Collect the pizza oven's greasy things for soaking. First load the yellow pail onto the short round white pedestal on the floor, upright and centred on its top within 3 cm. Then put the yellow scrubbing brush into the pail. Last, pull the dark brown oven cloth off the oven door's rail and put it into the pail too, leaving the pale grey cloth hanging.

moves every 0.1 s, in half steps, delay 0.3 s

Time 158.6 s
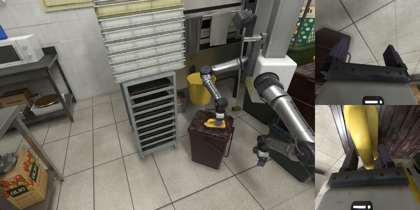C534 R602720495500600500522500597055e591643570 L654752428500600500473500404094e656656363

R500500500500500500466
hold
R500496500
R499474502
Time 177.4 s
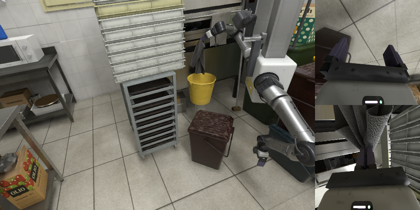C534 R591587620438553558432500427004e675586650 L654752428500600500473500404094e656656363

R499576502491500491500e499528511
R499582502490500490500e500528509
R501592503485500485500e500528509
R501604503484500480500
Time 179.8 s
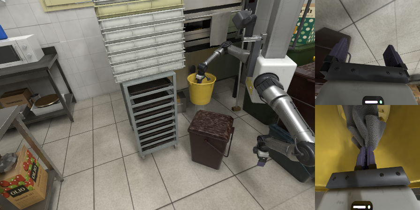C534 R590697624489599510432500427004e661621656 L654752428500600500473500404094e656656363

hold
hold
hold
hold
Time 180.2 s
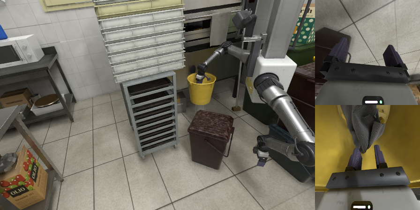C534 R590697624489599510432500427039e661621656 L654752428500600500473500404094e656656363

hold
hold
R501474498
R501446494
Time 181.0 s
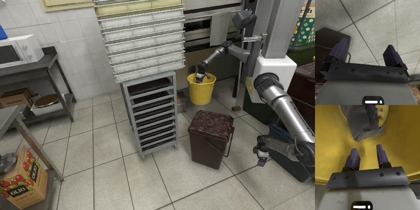C534 R590692623488599510432499427045e663619656 L654752428500600500473500404094e656656363

R520412445
R523422431
R527432419
R530444414
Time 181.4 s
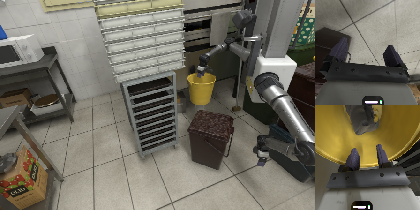C534 R592671618488599510432499427045e666612656 L654752428500600500473500404094e656656363

R529452416
R527456424
R522464437e467460480
R516474452e475464482
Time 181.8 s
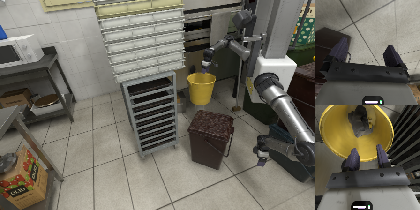C534 R598656601488599510432500427045e662605654 L654752428500600500473500404094e656656363

R510488473
hold
R500500500
hold
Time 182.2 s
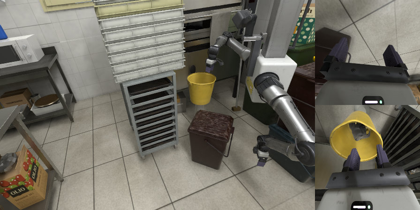C534 R603648587488599510432500427045e655596650 L654752428500600500473500404094e656656363

hold
hold
hold
hold
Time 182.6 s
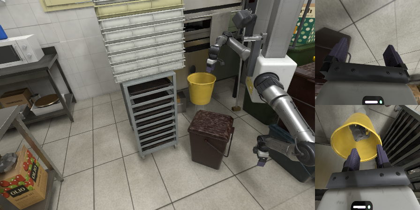C534 R604647586489599510432500427045e654596649 L654752428500600500473500404094e656656363

hold
hold
hold
hold
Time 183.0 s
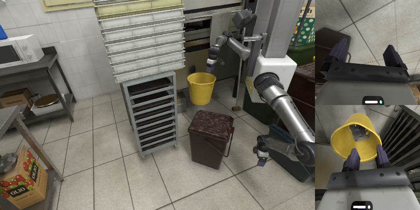C534 R604647586489599510432500427045e654596649 L654752428500600500473500404094e656656363

hold
hold
hold
hold
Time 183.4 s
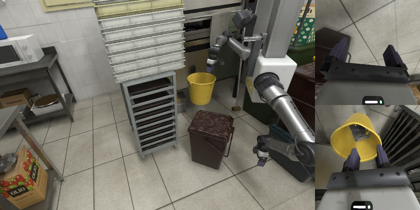C534 R604647586489599510432500427045e654596649 L654752428500600500473500404094e656656363

done
